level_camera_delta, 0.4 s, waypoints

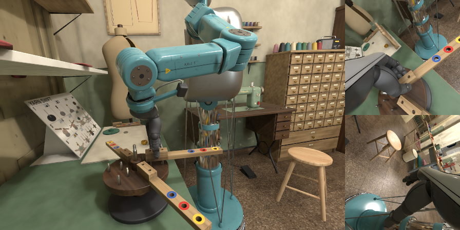R 262 329 1196, -9 96 -27, 98 4 -19, 96, tips 15 -12 123, 21 106 124, 4 106 125. L -54 193 394, 9 98 -17, 16 -19 -97, 18, tips 16 -31 124, 23 -64 125, 6 -64 124. Base. Camera 329, -1 24 97, 100 5 0

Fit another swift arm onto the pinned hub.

R500500500t500500500 L500505500500500500485t502481494i499512497m500510496 B500500500
